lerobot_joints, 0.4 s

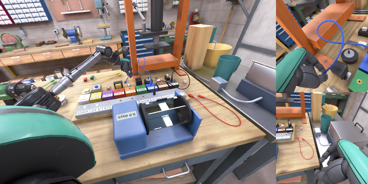R joints 136 73 -102 103 121 -67 25, 477 -219 294, -14 46 -87, 96 30 0, 10, tips 15 29 124, 15 65 125, 6 44 74, -10 40 66, -21 39 60. L joints 35 70 -11 87 71 -65 23, 564 489 94, 12 -25 -96, -95 -30 -4, 0, tips 15 -40 124, 17 -53 125, 6 -43 67, -10 -40 60, -21 -40 54. Torso joints 246. Base. Head 38 31. Camera 125 56 413, 60 53 -60, 61 -79 -8
{"right_j1.pos": 135.6, "right_j2.pos": 72.8, "right_j3.pos": -102.3, "right_j4.pos": 103.3, "right_j5.pos": 120.6, "right_j6.pos": -67.3, "right_j7.pos": 25.0, "right_grip.pos": 11, "right_thumb_x.pos": 14.9, "right_thumb_y.pos": 28.9, "right_thumb_z.pos": 124.4, "right_index_x.pos": 15.0, "right_index_y.pos": 64.8, "right_index_z.pos": 125.1, "right_middle_x.pos": 6.4, "right_middle_y.pos": 43.6, "right_middle_z.pos": 74.4, "right_ring_x.pos": -10.0, "right_ring_y.pos": 40.3, "right_ring_z.pos": 66.1, "right_little_x.pos": -21.0, "right_little_y.pos": 38.7, "right_little_z.pos": 59.6, "left_j1.pos": 35.3, "left_j2.pos": 70.4, "left_j3.pos": -11.0, "left_j4.pos": 86.8, "left_j5.pos": 71.3, "left_j6.pos": -65.0, "left_j7.pos": 23.4, "left_grip.pos": 0, "left_thumb_x.pos": 15.1, "left_thumb_y.pos": -40.2, "left_thumb_z.pos": 124.3, "left_index_x.pos": 16.5, "left_index_y.pos": -53.0, "left_index_z.pos": 125.3, "left_middle_x.pos": 6.3, "left_middle_y.pos": -43.4, "left_middle_z.pos": 67.4, "left_ring_x.pos": -9.6, "left_ring_y.pos": -39.8, "left_ring_z.pos": 59.7, "left_little_x.pos": -21.4, "left_little_y.pos": -39.9, "left_little_z.pos": 54.0, "t1.pos": 246.4, "forward.pos": 0.0, "left.pos": 0.0, "turn_left.pos": 0.0, "pan.pos": 38.3, "tilt.pos": 31.1}

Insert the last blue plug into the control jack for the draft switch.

{"right_j1.pos": 135.6, "right_j2.pos": 72.8, "right_j3.pos": -102.3, "right_j4.pos": 103.3, "right_j5.pos": 120.6, "right_j6.pos": -67.3, "right_j7.pos": 25.0, "right_grip.pos": 11, "right_thumb_x.pos": 14.9, "right_thumb_y.pos": 29.0, "right_thumb_z.pos": 124.4, "right_index_x.pos": 14.6, "right_index_y.pos": 64.9, "right_index_z.pos": 124.9, "right_middle_x.pos": 6.3, "right_middle_y.pos": 42.9, "right_middle_z.pos": 74.6, "right_ring_x.pos": -10.0, "right_ring_y.pos": 40.3, "right_ring_z.pos": 66.0, "right_little_x.pos": -20.7, "right_little_y.pos": 38.7, "right_little_z.pos": 59.8, "left_j1.pos": 35.5, "left_j2.pos": 70.5, "left_j3.pos": -10.8, "left_j4.pos": 86.5, "left_j5.pos": 71.6, "left_j6.pos": -65.3, "left_j7.pos": 23.0, "left_grip.pos": 11, "left_thumb_x.pos": 15.0, "left_thumb_y.pos": -28.2, "left_thumb_z.pos": 124.4, "left_index_x.pos": 14.8, "left_index_y.pos": -65.4, "left_index_z.pos": 124.9, "left_middle_x.pos": 6.3, "left_middle_y.pos": -42.6, "left_middle_z.pos": 72.9, "left_ring_x.pos": -9.8, "left_ring_y.pos": -40.3, "left_ring_z.pos": 65.6, "left_little_x.pos": -21.5, "left_little_y.pos": -39.1, "left_little_z.pos": 59.6, "t1.pos": 246.4, "forward.pos": 0.0, "left.pos": 0.1, "turn_left.pos": 0.0, "pan.pos": 38.1, "tilt.pos": 31.1}
